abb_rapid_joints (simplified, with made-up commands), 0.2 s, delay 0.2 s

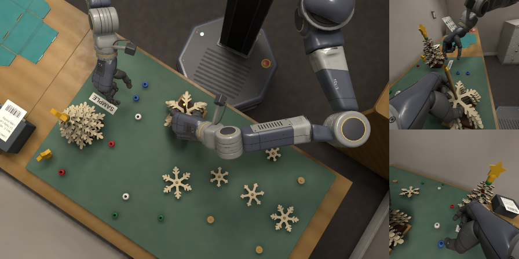R joints 79 88 -94 121 65 -46 66, 463 -211 115, 9 41 -91, 99 -12 5, 30, tips 15 16 125, 15 77 125, 6 43 74, -10 40 66, -21 39 60. L joints 35 85 -90 89 119 -58 -16, 430 -10 111, -38 -20 -90, -38 92 -4, 25, tips 15 -19 125, 15 -75 126, 6 -43 74, -10 -41 64, -21 -39 59. Torso joints 513. Base. Camera 582 96 1173, -11 -5 -99, -44 90 0
T_ROB_R: MoveAbsJ [79.4,87.9,-94.1,120.8,65.0,-45.6,65.5], v10, fine, tool0;
T_ROB_R: g_MoveTo 29.5;
T_ROB_R: Set_thumb [15.1,15.7,124.6];
T_ROB_R: Set_index [15.4,77.2,125.3];
T_ROB_R: Set_middle [6.0,43.3,74.3];
T_ROB_R: Set_ring [-10.1,40.2,65.7];
T_ROB_R: Set_little [-21.1,39.1,59.7];
T_ROB_L: MoveAbsJ [34.6,84.5,-89.7,88.6,118.9,-57.5,-15.6], v10, fine, tool0;
T_ROB_L: g_MoveTo 25.0;
T_ROB_L: Set_thumb [15.0,-19.1,124.6];
T_ROB_L: Set_index [15.0,-74.6,125.7];
T_ROB_L: Set_middle [6.3,-43.5,73.6];
T_ROB_L: Set_ring [-9.8,-40.7,64.4];
T_ROB_L: Set_little [-21.4,-39.0,58.8];
Set_torso [513.0];
Set_base [0.0,0.0,0.0];

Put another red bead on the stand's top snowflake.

T_ROB_R: g_MoveTo 29.7;
T_ROB_R: Set_thumb [15.2,15.5,124.6];
T_ROB_R: Set_index [15.4,77.4,126.0];
T_ROB_R: Set_middle [6.0,43.3,74.4];
T_ROB_R: Set_ring [-10.2,40.2,65.3];
T_ROB_R: Set_little [-21.4,39.1,58.9];
T_ROB_L: MoveAbsJ [35.0,85.1,-88.9,89.0,119.3,-58.2,-15.2], v40, fine, tool0;
T_ROB_L: g_MoveTo 24.6;
T_ROB_L: Set_thumb [15.1,-19.2,124.6];
T_ROB_L: Set_index [14.9,-75.2,125.6];
T_ROB_L: Set_middle [6.3,-43.9,74.6];
T_ROB_L: Set_ring [-9.8,-40.7,65.8];
T_ROB_L: Set_little [-20.9,-38.9,58.8];
Set_base [-0.1,0.0,0.0];
